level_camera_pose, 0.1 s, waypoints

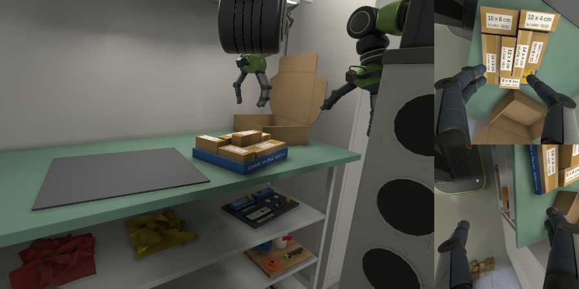R 363 98 681, -18 94 29, -49 -34 80, 126, tips 0 -75 146, 12 74 147, -12 74 147. L 110 74 820, 0 100 1, -73 0 68, 68, tips 0 43 146, 12 -42 147, -12 -42 147. Base. Camera 277, 1 27 96, 100 -4 0
R591525420482594529451466580126t500500500i500500500m500500500 L528519455500600501427500568068t500500500i500500500m500500500 B500500500

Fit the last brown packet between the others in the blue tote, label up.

R591525420483594530451465580126 L527517455500600500427500568069
